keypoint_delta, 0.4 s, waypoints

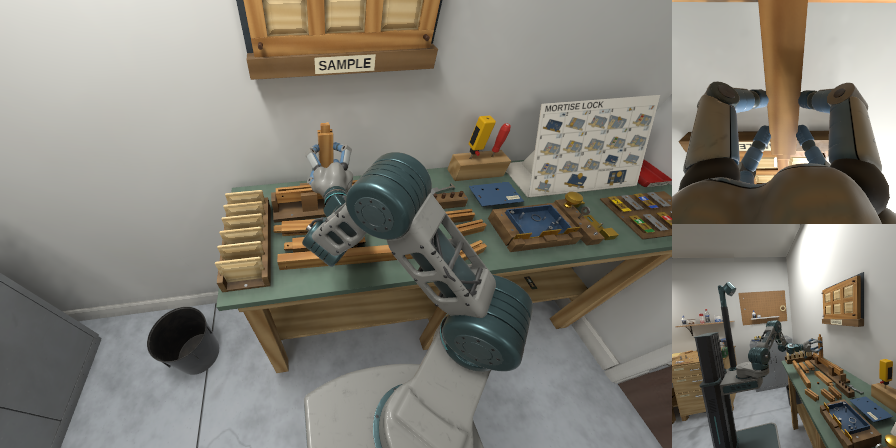R -27 494 689, -16 0 99, -70 -71 -11, 54, tips 0 -38 156, 36 0 156, 0 36 156, -38 0 156. Base. Head -9 49. Camera 656, 0 75 66, 100 0 0

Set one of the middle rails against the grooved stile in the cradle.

R500501500507509500493495499t500494500i506500500m500506500r494500500 B500500500
